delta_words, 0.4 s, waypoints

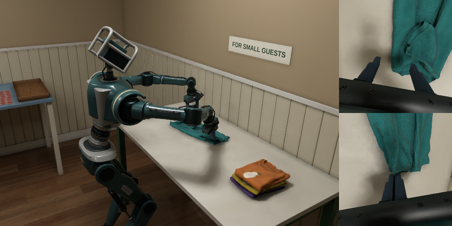R 263 813 1602, 28 91 30, 63 -41 66, 2. L 162 774 1929, 8 100 6, -84 10 -53, 66. Base. Camera 874, 0 38 92, 100 0 0

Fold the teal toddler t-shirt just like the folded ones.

R left 9 up 9 near 4 tipnear 2 cw 1 tipleft 2 close 2 L right 0 B500500500
